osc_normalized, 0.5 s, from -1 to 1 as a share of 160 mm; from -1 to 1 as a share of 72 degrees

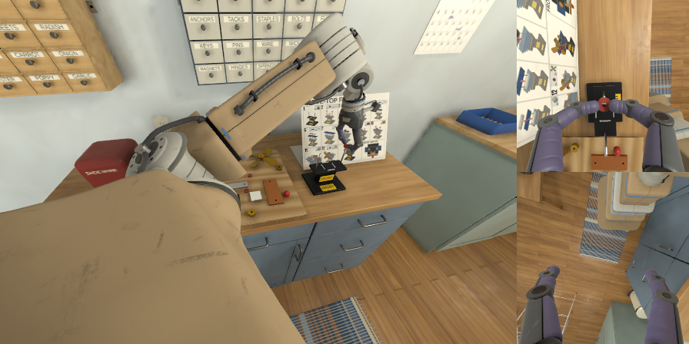R 295 -182 255, 0 0 -100, 0 100 0, 126, tips 0 -74 146, 0 74 147. L 559 414 175, 24 -4 -97, -21 -98 -1, 12, tips 0 16 131, 0 -13 131. Base. Head 65 42. Camera 55 76 521, 31 67 -67, 91 -42 0

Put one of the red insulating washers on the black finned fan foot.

[0.000, 0.000, 0.000, 0.000, 0.000, 0.000, -1.00, 0.000, 0.000, 0.000, 0.000, 0.000, 0.000, 0.023, 0.000, -0.073, 0.000, 0.000, 0.000, 1.00, 0.000, 0.000, 0.000, 0.000, 0.000, 0.000, 0.000, 0.000, 0.000, 0.000, 0.000]
